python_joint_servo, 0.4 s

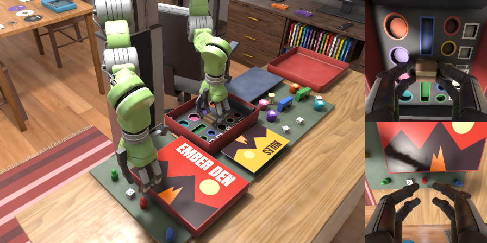R joints 31 31 5 75 122 147 91, 523 -438 929, 0 0 -100, 100 -1 0, 26, tips 18 -21 146, 18 21 147, -18 21 147, -18 -21 147. L joints -38 0 30 76 128 135 -13, 412 -36 849, 0 0 -100, 100 0 0, 42, tips 18 29 146, 18 -28 147, -18 -29 147, -18 29 147. Torso joints 760. Base. Camera 969 -731 1546, -55 54 -63, 70 71 0
right.servo_j([0.540, 0.546, 0.094, 1.311, 2.131, 2.561, 1.586])
right.gripper.move(0.026)
right.move_thumb(0.018, -0.021, 0.146)
right.move_index(0.018, 0.021, 0.147)
right.move_middle(-0.018, 0.021, 0.147)
right.move_ring(-0.018, -0.021, 0.147)
left.servo_j([-0.661, -0.002, 0.518, 1.327, 2.241, 2.358, -0.227])
left.gripper.move(0.042)
left.move_thumb(0.018, 0.029, 0.146)
left.move_index(0.018, -0.028, 0.147)
left.move_middle(-0.018, -0.029, 0.147)
left.move_ring(-0.018, 0.029, 0.147)
torso.move(0.760)
base.move(0.000, 0.000, 0.000)

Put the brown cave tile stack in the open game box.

left.servo_j([-0.661, -0.002, 0.518, 1.328, 2.241, 2.357, -0.226])
left.gripper.move(0.050)
left.move_thumb(0.018, 0.034, 0.146)
left.move_index(0.018, -0.034, 0.147)
left.move_middle(-0.018, -0.034, 0.147)
left.move_ring(-0.018, 0.034, 0.147)
